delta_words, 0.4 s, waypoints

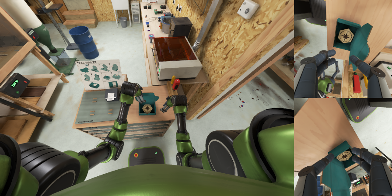R 141 755 371, -43 91 -1, -43 -21 -88, 43, tips 0 -31 145, 12 30 146, -12 30 146. L -35 654 403, 34 94 1, -17 6 98, 34, tips 0 25 145, 12 -26 146, -12 -26 146. Base. Camera 1761, 0 85 53, 100 0 0

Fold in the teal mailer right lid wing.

R left 7 up 1 away 33 tipaway 7 cw 4 tipleft 2 close 1t500500500i500500500m500500500 L right 6 up 10 away 25 tipaway 1 cw 2 tipleft 2 open 1t500501500i500500500m500500501
